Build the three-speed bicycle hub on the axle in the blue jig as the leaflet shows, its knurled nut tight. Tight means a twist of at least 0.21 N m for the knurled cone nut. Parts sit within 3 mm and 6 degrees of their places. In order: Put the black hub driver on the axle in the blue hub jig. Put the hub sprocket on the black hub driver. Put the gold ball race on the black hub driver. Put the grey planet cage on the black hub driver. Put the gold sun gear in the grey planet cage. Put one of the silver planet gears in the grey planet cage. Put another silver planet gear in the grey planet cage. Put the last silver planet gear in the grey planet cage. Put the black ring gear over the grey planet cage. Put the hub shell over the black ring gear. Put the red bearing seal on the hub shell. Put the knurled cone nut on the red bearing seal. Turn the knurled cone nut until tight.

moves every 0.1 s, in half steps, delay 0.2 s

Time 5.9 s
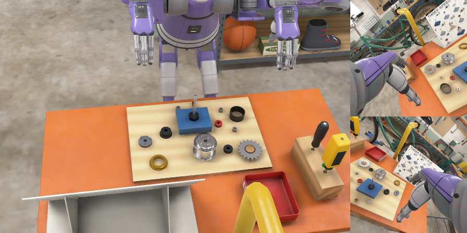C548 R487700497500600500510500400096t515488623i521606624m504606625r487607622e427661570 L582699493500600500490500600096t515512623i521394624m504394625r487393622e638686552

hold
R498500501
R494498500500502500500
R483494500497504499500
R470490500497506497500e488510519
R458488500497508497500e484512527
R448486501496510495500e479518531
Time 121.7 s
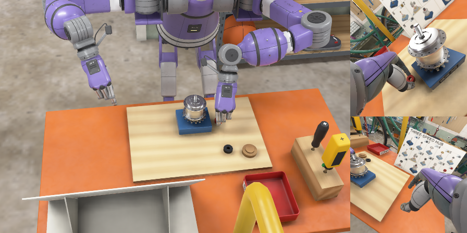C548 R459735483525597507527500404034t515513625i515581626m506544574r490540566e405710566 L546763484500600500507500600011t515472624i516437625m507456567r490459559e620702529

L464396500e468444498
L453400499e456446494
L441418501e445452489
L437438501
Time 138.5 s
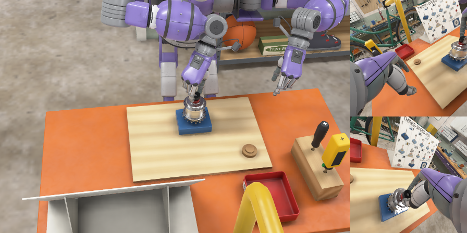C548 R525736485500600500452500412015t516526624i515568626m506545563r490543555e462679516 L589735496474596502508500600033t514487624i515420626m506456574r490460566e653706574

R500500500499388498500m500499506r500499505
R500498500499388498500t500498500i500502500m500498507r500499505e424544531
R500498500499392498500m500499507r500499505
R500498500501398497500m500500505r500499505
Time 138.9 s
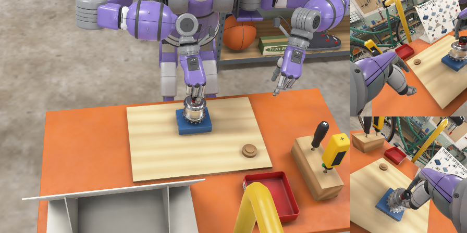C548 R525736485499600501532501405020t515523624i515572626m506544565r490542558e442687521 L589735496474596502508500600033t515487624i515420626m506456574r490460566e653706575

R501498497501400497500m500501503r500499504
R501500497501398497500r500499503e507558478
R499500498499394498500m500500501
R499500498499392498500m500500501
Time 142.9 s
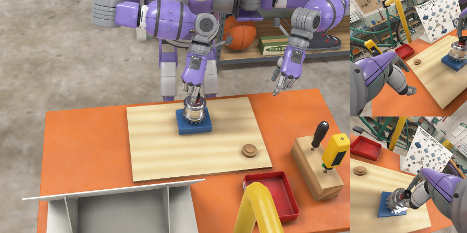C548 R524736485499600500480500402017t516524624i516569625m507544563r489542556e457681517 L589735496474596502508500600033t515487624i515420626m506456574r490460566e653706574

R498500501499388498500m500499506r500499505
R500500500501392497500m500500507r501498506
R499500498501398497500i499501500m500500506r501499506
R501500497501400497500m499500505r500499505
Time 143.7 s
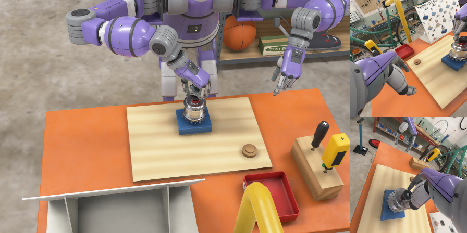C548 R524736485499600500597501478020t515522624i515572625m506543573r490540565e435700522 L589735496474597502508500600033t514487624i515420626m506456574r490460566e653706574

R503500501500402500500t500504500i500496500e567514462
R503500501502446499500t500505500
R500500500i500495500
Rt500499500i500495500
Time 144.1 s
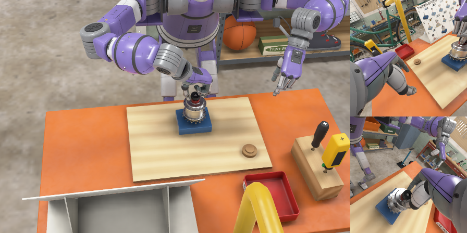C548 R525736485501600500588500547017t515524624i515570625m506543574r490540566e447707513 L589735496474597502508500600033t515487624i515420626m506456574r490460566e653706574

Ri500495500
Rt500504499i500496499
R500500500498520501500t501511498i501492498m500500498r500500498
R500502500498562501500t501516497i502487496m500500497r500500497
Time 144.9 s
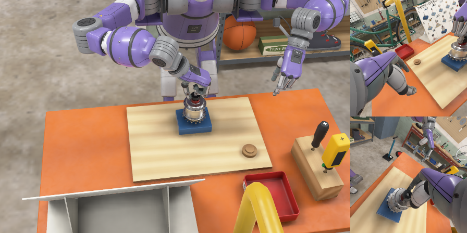C548 R524736485499600500600501502012t513528624i516566625m506543571r490540563e441705517 L589735496474596502508500600033t515487624i515420626m506456574r490460566e653706574

R500500500499604498500m500500497r500501497
R501500502499602498500
R501500502498604501500t504513497m500500497r500501497
R500500500498606501500
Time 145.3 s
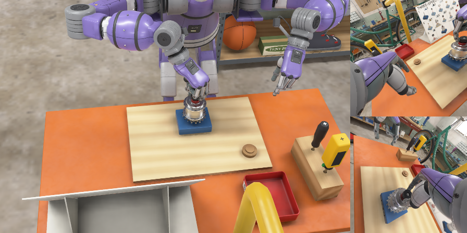C548 R524736485500600501573501432012t513528624i516566625m506543567r490541559e435697523 L589735496474597502508500600033t515487624i515420626m506456574r490460566e653706574

R502500499500610500500t505513497m500500497r500501498e579452471
R502500499501612502500
R500500500499616503500
R500500500499614503500m500502499r500501500e605470474
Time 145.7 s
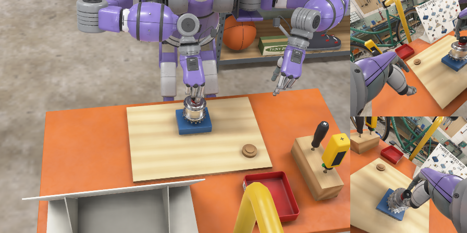C548 R524736485501600501504501400012t514528624i516566625m506543564r490542556e445688519 L589735496474597502508500600033t515487624i515420626m506456574r490460566e653706574

R502500499499612503500t504512497i501489497m500501499e605462487
R502500499499576503500t501505499i500495499m501500500e573468498
R502500499499530503500t500499500i500501500m500499501r500499500
R500500500501468502500
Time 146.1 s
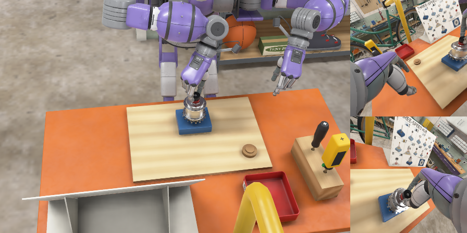C548 R525737485501600500431501428012t514528624i516566625m506545563r490543556e466681514 L589735496474597502508500600033t515487624i515420626m506456574r490460566e653706574

R498500501501420502500t500498500i500501500
R498500501500394500500t500498500i501502500e408514521
R500500500500386500500t499498500i500502500
R500500500500386500500t500497500i500502500m500500501r500500501e398536529
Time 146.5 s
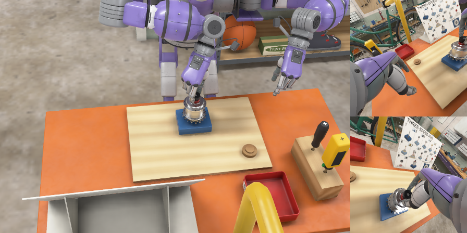C548 R525737485500600500457500410016t514525624i515568625m506544564r490542556e463680515 L589735496474596502508500600033t515487624i515420626m506456574r490460566e653706574

R500500500500388500500m500499505r500499505
R500500500499388498500m500499507r500498506
R498500501501394497500t501500500i500501500m500500506r500498506e442548522
R497500499501398497500t501500500m500501505r500499505
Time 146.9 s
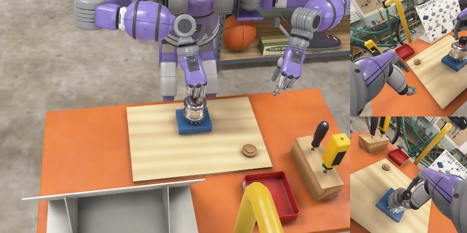C548 R525737485499600500538501408019t514522624i516570625m506543567r490541559e443686521 L589735496474596502508500600033t515487624i515420626m506456574r490460566e653706575

R501498497501400497500m500500502
R501500497501398497500i499500500m500500502e507558478
R499500498502396499500m500500502r500500501
R500502500502394499500
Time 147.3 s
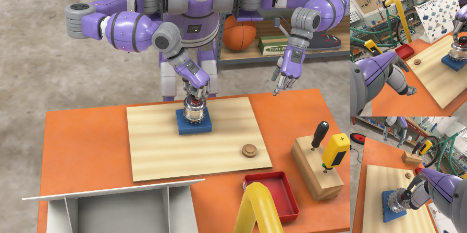C548 R525736485499600500591501458020t515522624i516571625m506543572r490540565e435696523 L589735496474597502508500600033t515487624i515420626m506456574r490460566e653706574

R502500499502388499500
R502500499501400497500t500504500i500496500e570516459
R503500501500440500500t500505500i500495500
Rt500505500i500495500
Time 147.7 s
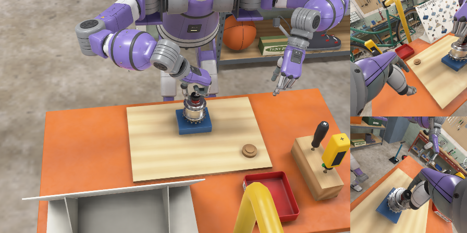C548 R525736485500600500594500535020t515522624i515571625m506543574r490540566e444706515 L589735496474597502508500600033t515487624i515420626m506456574r490460566e653706574

Rt500504500i500495500
R498500501500502500500t500499500i500495500
Rt501502500i500498500
R500500500500516500500t501508498i501494498m500501499r500501499
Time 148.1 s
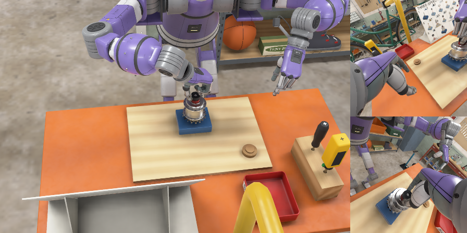C548 R525736485500600500587500549014t514526625i515567626m506543574r490540566e449706513 L589735496474597502508500600033t515487624i515420626m506456574r490460566e653706574

R499500498501556502500t502514496i502489496m500500497r500500497
R499500498500594500500t502516496i502486496m500500497e435484537
R498500501499608498500m500500497r500500497
R498500501499606498500m500500497r500500497
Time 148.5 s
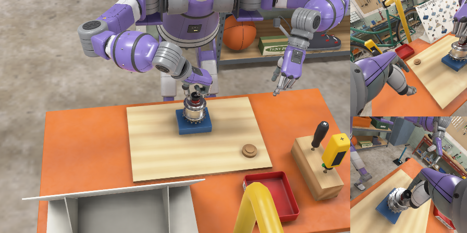C548 R525737484499600500597501524012t515527624i516566625m506543572r490540564e445706514 L589735496474596502508500600033t515487624i515420626m506456574r490460566e653706574

R500500500500602500500m500500497e469456532
R500500500500602500500m500500497r500500497
R501500502499602498500
R500500500500602500500m500500497r500501497
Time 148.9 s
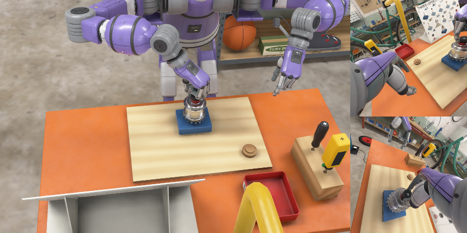C548 R524737485499600500586501449011t514528624i515566625m506544568r490540560e435699522 L589735496474596502508500600033t515487624i515420626m506456574r490460566e653706574

R502500499500606500500
R502500499498612501500m500500497r500501498e575448472
R502500499499614503500
R500500500501612502500e604458470
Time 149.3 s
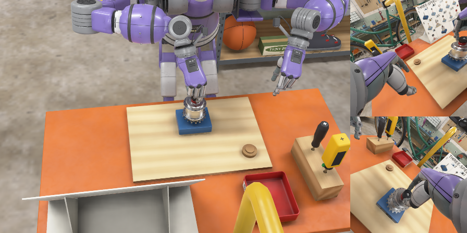C548 R525737485501600501527501404011t514528624i515566625m507544565r490541557e440690521 L589735496474597502508500600033t515487624i515420626m506456574r490460566e653706574

R500500500501612502500t503514496i502486496m500501499r500502499
R500500500499614503500e605478479
R503500501499586503500e581482489
R503500501501540502500
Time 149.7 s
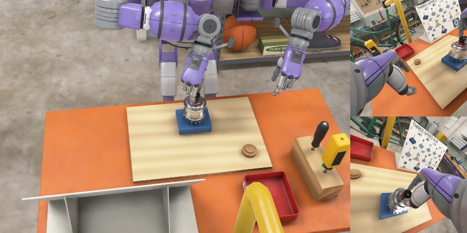C548 R524737485501600500448501415012t514527624i515565625m507544563r490543556e460682515 L589735496474597502508500600033t515487624i515420626m506456574r490460566e653706574

hold
hold
hold
hold
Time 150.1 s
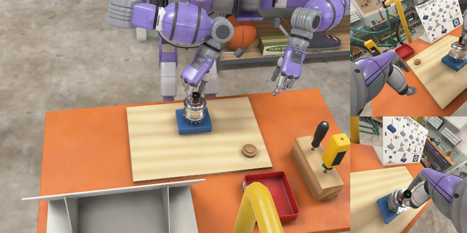C548 R524737485500600500426500433012t514527624i515565625m507545563r490543556e470680514 L589735496474597502508500600033t515487624i515420626m506456574r490460566e653706574

Rt502510498i501490498
R500500500500490500500t500503499i500497499
R500500500500452500500t500499500i500501500
R500500500500412500500t500498500e427504517
R498500501500394500500t500498500i501501500
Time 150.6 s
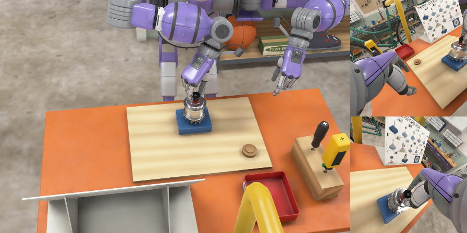C548 R525737485500600500431500427013t515527624i515566626m507545563r490543556e469680514 L589735496474596502508500600033t515487624i515420626m506456574r490460566e653706574

R498500501500386500500t500497500i501502500e397528527
R500500500502384499500t499496500i500503500
R500500500502386499500t500497500i500503500m500500501
R498500501501390497500m500499505r500498505e423550529
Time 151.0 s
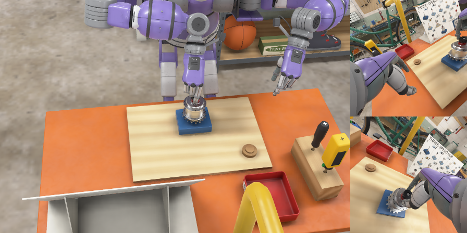C548 R525737485499600500501500400017t515524624i516569626m507545563r490543556e452683518 L589735496474596502508500600033t515487624i515420626m506456574r490460566e653706575

R499500498501394497500m500498507r500499505
R499500498499400498500m500499507r500499505
R499500498501400497500m500500506r500499505
R499500498501400497500r500499505e508554480
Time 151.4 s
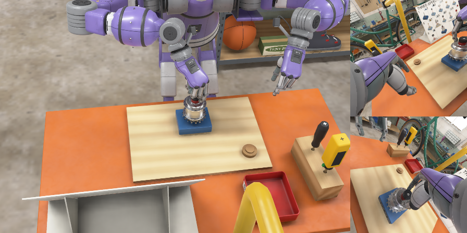C548 R525737485499600500572501431020t515522624i515571626m507543569r490542560e436692523 L589735496474596502508500600033t515487624i515420626m506456574r490460566e653706575

R502500499501396497500r500499504
R502502499502392499500m500500501
R502500499502388499500
R501500502502408499500t500505500i499494500e567510462
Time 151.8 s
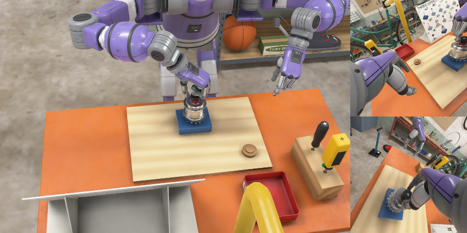C548 R524737485500600500600500499021t515522624i516572626m507543573r490541566e437703520 L589735496474597502508500600033t515487624i515420626m506456574r490460566e653706574

R501500502500452500500
Rt500505500i500494500
Rt501500500
R500502500501502502500t501505499i501492498r500500499
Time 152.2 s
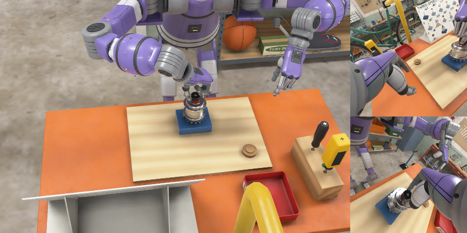C548 R525737485501600500587500549015t515525624i515568626m507543574r490540566e449706513 L589735496474597502508500600033t515487624i515420626m506456574r490460566e653706574

Rt501511497i502487496m500500497r500500497
R500500500500522500500t501515496i502484495
R497500499500566500500i502486496m500500497r500500497
R497500499500598500500i502486496m500500497r500500497
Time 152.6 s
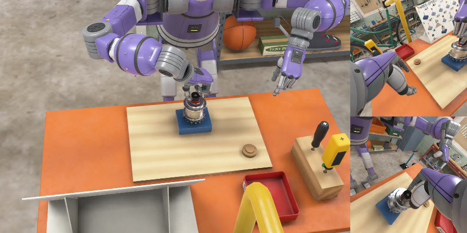C548 R525737485500600500588500547014t515525624i515565625m507543572r490540564e449706513 L589735496474597502508500600033t515487624i515420626m506456574r490460566e653706574

R498500501500608500500t503514497m500500497e435468546
R500500500500608500500i502485496m500500497r500500497
R498500501499606498500
R498500501497604499500m500500497r500501497
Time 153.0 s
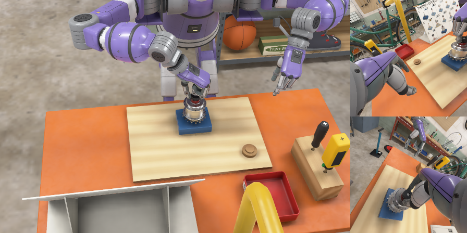C548 R525737485499600500598501481012t513527624i515566625m507543568r490541561e438703519 L589735496474596502508500600033t515487624i515420626m506456574r490460566e653706575

R500500500500606500500
R500500500500604500500m500500497r500501498e538450489
R500500500498608501500
R500500500498610501500
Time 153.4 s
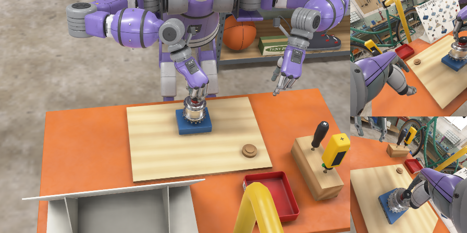C548 R525737485500600501557501418012t514527624i515566626m507543565r490541557e436695523 L589735496474597502508500600033t515487624i515420626m506456574r490460566e653706574

R500500500498614501500m500501499r500501499e599456468
R500500500499616503500
R500500500501614502500e608470475
R501500502501608502500t503511497i502489497m500501500e602466488
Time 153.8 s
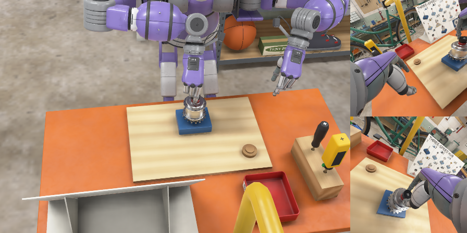C548 R524737484501600500480500402013t514526624i515565625m507544563r490542556e451685517 L589735496474597502508500600033t515487624i515420626m506456574r490460566e653706574

R501500502499570503500t501504499i500496499m499500500
R503500501499522503500t500499500i500501500m500499500
R500500500501464502500i500501500m500499500e475494509
R500500500501416502500t500498500i500501500
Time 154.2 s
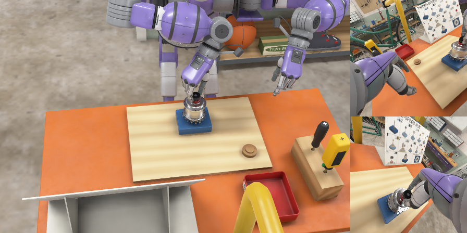C548 R525737484501600500427500432014t514526624i515566626m506544563r490543556e469679514 L589735496474597502508500600033t514487624i515420626m506456574r490460566e653706574

R498500501500392500500t500497500i500501500
R498500501500386500500t500496500i500503500e395528526
R500500500500386500500t500498500i500504500m500500501r500499501
R500500500500388500500m500500506r500499505e407546530
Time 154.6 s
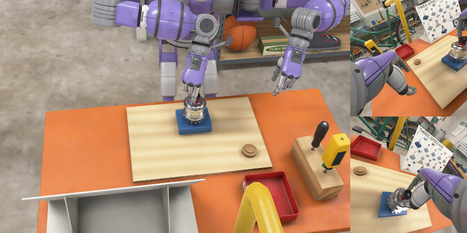C548 R525737485500600500480500402017t514523624i515568626m507544563r490543556e458681517 L589735496474596502508500600033t515487624i515420626m506456574r490460566e653706574

R500500500501392497500t501500500r500497506
R499500498501394497500m500500506r500498506
R499498498501396497500m500500506r500499505e465544510
R499498498499400498500r500500504
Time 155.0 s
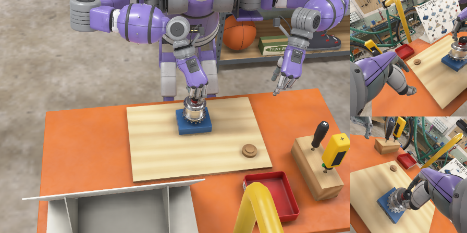C548 R525737485499600500556501417021t514522624i515572626m507543569r490540561e439689522 L589735496474596502508500600033t515487624i515420626m506456574r490460566e653706575

R501498497499398498500e509568476
R499502498502392499500
R500504500504388499500
R500500500502386499500
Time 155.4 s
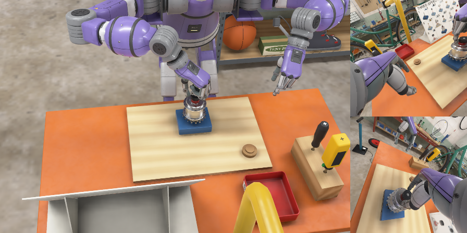C548 R525737485499600499598501478021t515522624i515572626m507543574r490540566e436700522 L589735496474597502508500600033t515487624i515420626m506456574r490460566e653706574

R503498501502408499500t500505500i500493499
R503498501502450499500
R500500500i500494500m499500501
Rt500504500i500496500
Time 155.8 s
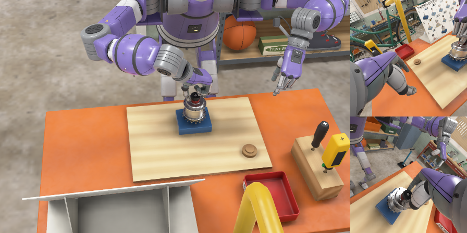C548 R525737485500600500588500547017t515524624i515569625m507543574r490540566e448708513 L589735496474597502508500600033t515487624i515420626m506456574r490460566e653706574

Rt501502500i501498500
Rt501507499i501493498m500500498r500501498
R500500500500522500500t501512497i502488496m500500497r500500497
R500502500500566500500t501513496i502487496m500500497r500500497
R498500501498600501500t502515496i502486496m500500497r500500497e428480542
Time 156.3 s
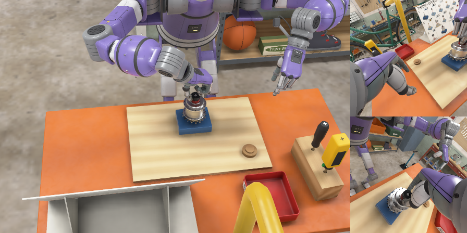C548 R525737485500600500587500549013t515527624i515566625m506543574r490540565e450708512 L589735496474597502508500600033t515487624i515420626m506456574r490460566e653706574

R498500501500608500500m500500497r500500497
R500500500499608498500m500500497r500500497
R500500500499606498500t503513497m500500497r500500497e475462526
R500500500500606500500
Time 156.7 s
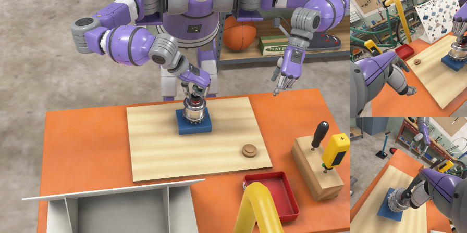C548 R525737485499600500599501490011t514528624i516565625m506543570r490540561e438705519 L589735496474596502508500600033t515487624i515420626m506456574r490460566e653706574

R501500502500604500500m500500497r500501498
R501500502498606501500e536452488
R500500500498610501500m500500497r500501498
R500500500498614501500
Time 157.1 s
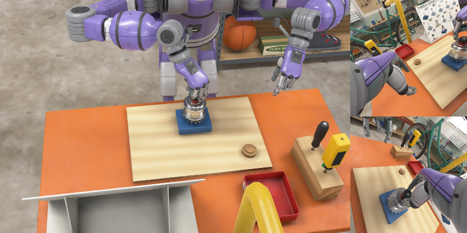C548 R525737485500600501564501423011t514528624i516565625m506543566r490541558e436697522 L589735496474597502508500600033t515487624i515420626m506456574r490460566e653706574

R502500499498614501500e596456467
R502500499499614503500t503514496m500501499r500502499
R503500501501614504500e610454481
R503502501501606502500e601446497
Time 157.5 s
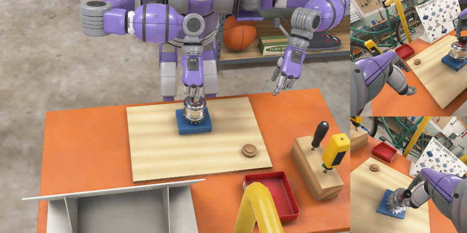C548 R524737484501600500489500401011t514527624i516565625m506543564r490542556e451688516 L589735496474597502508500600033t515487624i515420626m506456574r490460566e653706574

R503500501499566503500e565460505
R502500499499528503500
R500500500
hold
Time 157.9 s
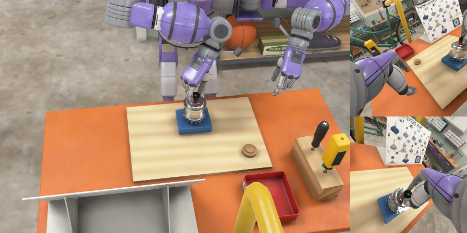C548 R524737485501600500428500431012t514528624i515565625m506544563r490543555e469679515 L589735496474597502508500600033t515487624i515420626m506456574r490460566e653706574

Rt503511497i501490497
Rt501504499i500497499
R502500499502490499500t500499500i500501500
R502500499502452499500t500499500
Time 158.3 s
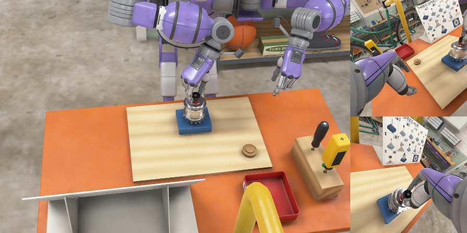C548 R524737485500600500426500433012t514528624i515565625m506544563r490543555e470678515 L589735496474597502508500600033t515487624i515420626m506456574r490460566e653706574

R500500500500412500500t500498500i501501500e425506515
R498500501500390500500t500497500i501502500
R498500501500388500500t499496500i500503500e399526526
R500500500500388500500
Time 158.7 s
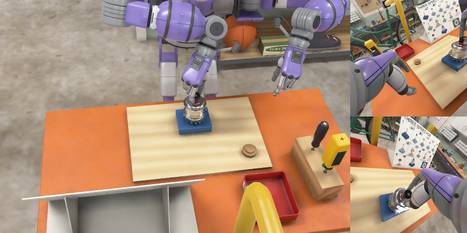C548 R525737484500600500452500412015t514526624i515568625m506544563r490543555e462679516 L589735496474596502508500600033t514487624i515420626m506456574r490460566e653706574

R500500500501388497500t500498500m500499505r500498504
R498500501501390497500t501500500m500499507r500499505e423548529
R497500499499396498500m500499508r500499505
R499500498499400498500m500500506r500499506
